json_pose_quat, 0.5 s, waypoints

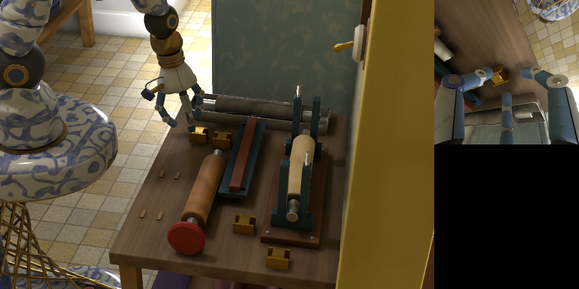R 360 184 50, 19 1 -98, -52 85 -9, 51, tips 0 -34 147, 29 17 146, -29 17 147. Base. Camera 726 -1081 840, -19 82 -55, 97 22 0
{"arm": {"position": [0.360, 0.184, 0.050], "rotation": [0.095, -0.272, 0.957, -0.020], "gripper": 0.051, "thumb": [0.000, -0.034, 0.147], "index": [0.029, 0.017, 0.146], "middle": [-0.029, 0.017, 0.147]}, "base": [0.000, 0.000, 0.000]}

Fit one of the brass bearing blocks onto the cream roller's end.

{"arm": {"position": [0.360, 0.183, 0.027], "rotation": [0.093, -0.278, 0.956, -0.023], "thumb": [0.000, -0.033, 0.146], "index": [0.029, 0.016, 0.146], "middle": [-0.029, 0.017, 0.146]}}
